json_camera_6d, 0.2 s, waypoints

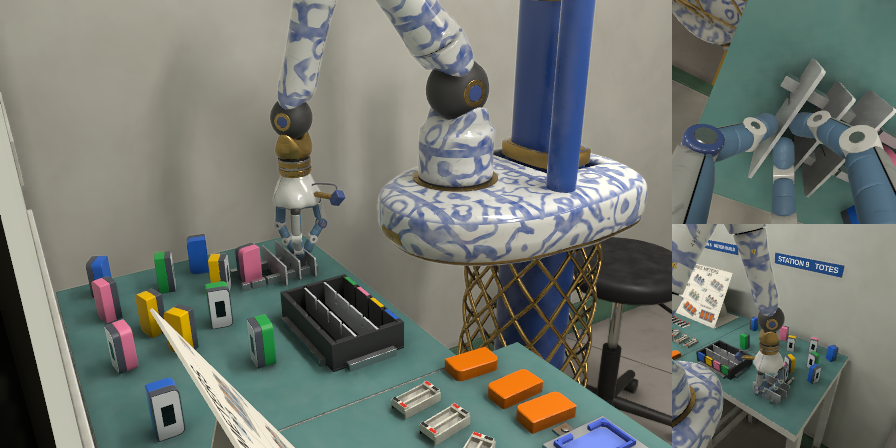R -68 44 1239, 4 92 38, -88 22 -42, 12, tips 0 -14 147, 12 7 147, -12 7 147. Base. Camera 553, -4 -92 -38
{"arm": {"position": [-0.068, 0.044, 1.239], "rotation": [0.468, 0.321, -0.823, -0.883, 0.215, -0.418], "gripper": 0.012, "thumb": [0.000, -0.014, 0.147], "index": [0.012, 0.007, 0.147], "middle": [-0.012, 0.007, 0.147]}, "base": [0.000, 0.000, 0.000]}

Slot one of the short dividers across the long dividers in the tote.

{"arm": {"position": [-0.068, 0.046, 1.239], "rotation": [0.467, 0.321, -0.824, -0.883, 0.214, -0.418], "gripper": 0.002, "thumb": [0.000, -0.009, 0.147], "index": [0.007, 0.004, 0.146], "middle": [-0.007, 0.004, 0.147]}, "base": [0.000, 0.000, 0.000]}
